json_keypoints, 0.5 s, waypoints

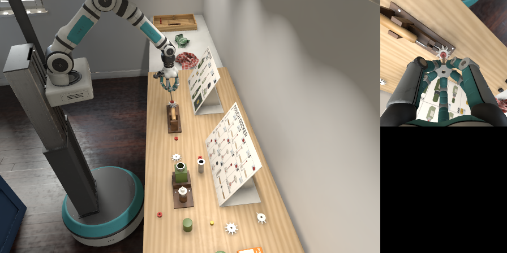R 598 32 173, 0 0 -100, 55 84 0, 30, tips 0 -22 147, 21 -7 147, 14 19 147, -13 18 146, -21 -7 147. Base. Camera 271 -1272 1059, 24 70 -67, 94 -34 -2
{"arm": {"points": [598.3, 31.7, 292.8, 584.3, 11.1, 172.8, 611.5, 52.6, 172.7], "thumb": [0.0, -22.2, 147.2], "index": [21.1, -6.5, 146.9], "middle": [13.7, 19.2, 146.9], "ring": [-13.2, 18.3, 146.3], "little": [-21.5, -6.8, 146.8]}, "base": [0.0, 0.0, 0.000]}

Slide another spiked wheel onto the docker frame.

{"arm": {"points": [598.0, 31.7, 283.5, 588.0, 17.4, 163.5, 607.1, 46.6, 163.5], "thumb": [0.0, -9.1, 140.9], "index": [3.4, -0.9, 137.7], "middle": [2.8, 3.4, 137.7], "ring": [-3.7, 4.5, 137.5], "little": [-3.5, -1.6, 136.9]}}
